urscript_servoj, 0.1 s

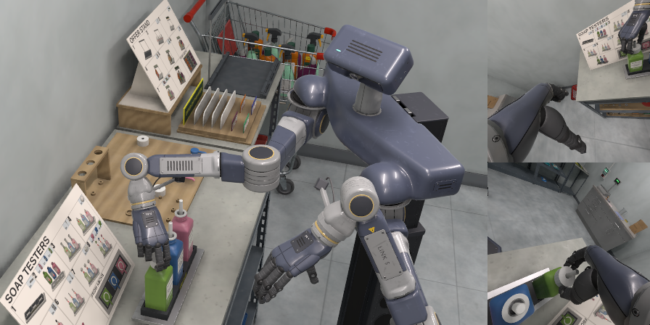R joints -42 91 94 57 -59 -100 -109, 547 25 187, 0 0 -100, -13 99 0, 35, tips 14 21 124, 24 71 126, 6 70 125, -10 40 64, -21 39 57. L joints 79 81 -30 116 87 -116 26, 349 351 380, 0 0 -100, -100 0 0, 96, tips 15 12 123, 21 -106 124, 4 -106 125, -13 -107 122, -28 -104 102. Torso joints 635. Base. Camera 745 1159 1286, -27 -77 -57, -95 29 6
servoj([-0.7376, 1.5924, 1.6484, 0.9921, -1.0264, -1.7534, -1.9099]) # right
rq_move(163) # right
set_thumb([0.014, 0.021, 0.124]) # right
set_index([0.024, 0.071, 0.126]) # right
set_middle([0.006, 0.070, 0.125]) # right
set_ring([-0.010, 0.040, 0.064]) # right
set_little([-0.021, 0.039, 0.057]) # right
servoj([1.3821, 1.4215, -0.5236, 2.0229, 1.5233, -2.0232, 0.4557]) # left
rq_move(0) # left
set_thumb([0.015, 0.012, 0.123]) # left
set_index([0.021, -0.106, 0.124]) # left
set_middle([0.004, -0.106, 0.125]) # left
set_ring([-0.013, -0.107, 0.122]) # left
set_little([-0.028, -0.104, 0.102]) # left
set_torso([0.635])
set_base([0.000, 0.000, 0.0000])

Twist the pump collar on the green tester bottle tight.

servoj([-0.9039, 1.6116, 1.6601, 1.2743, -0.9931, -1.5395, -1.6596]) # right
rq_move(203) # right
set_thumb([0.016, 0.032, 0.122]) # right
set_index([0.023, 0.065, 0.124]) # right
set_middle([0.006, 0.065, 0.123]) # right
set_ring([-0.010, 0.040, 0.061]) # right
set_little([-0.020, 0.039, 0.055]) # right
servoj([1.3827, 1.4199, -0.5238, 2.0239, 1.5221, -2.0229, 0.4550]) # left
